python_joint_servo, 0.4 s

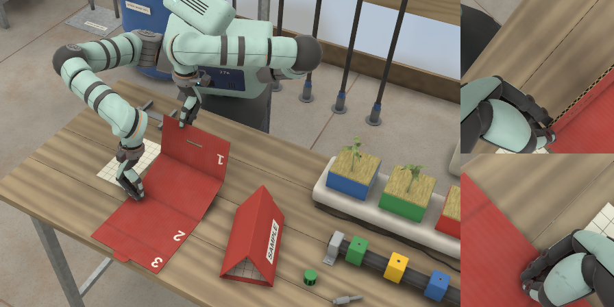R joints 132 56 -96 87 -105 93 -42, 660 -100 14, 36 55 -75, -13 -77 -63, 0, tips 13 34 102, 19 42 105, 4 36 102. L joints 150 45 -86 91 -92 110 22, 518 -10 144, 64 -24 -73, 69 -26 68, 0, tips 13 -29 104, 20 -41 105, 3 -43 105. Torso joints 66. Base. Camera 1457 278 1027, -69 -12 -71, -17 98 0
right.servo_j([2.302, 0.971, -1.680, 1.520, -1.831, 1.621, -0.726])
right.gripper.move(0.000)
right.move_thumb(0.013, 0.034, 0.102)
right.move_index(0.019, 0.042, 0.105)
right.move_middle(0.004, 0.036, 0.102)
left.servo_j([2.613, 0.790, -1.501, 1.592, -1.607, 1.921, 0.377])
left.gripper.move(0.000)
left.move_thumb(0.013, -0.029, 0.104)
left.move_index(0.020, -0.041, 0.105)
left.move_middle(0.003, -0.043, 0.105)
torso.move(0.066)
base.move(0.000, 0.000, 0.000)

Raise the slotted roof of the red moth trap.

right.servo_j([2.295, 0.967, -1.679, 1.520, -1.831, 1.615, -0.720])
right.move_thumb(0.013, 0.033, 0.102)
right.move_index(0.018, 0.040, 0.104)
right.move_middle(0.003, 0.041, 0.105)
left.servo_j([2.670, 0.724, -1.546, 1.378, -1.613, 2.014, 0.193])
left.move_thumb(0.015, -0.047, 0.097)
left.move_index(0.017, -0.031, 0.100)
left.move_middle(0.004, -0.037, 0.102)
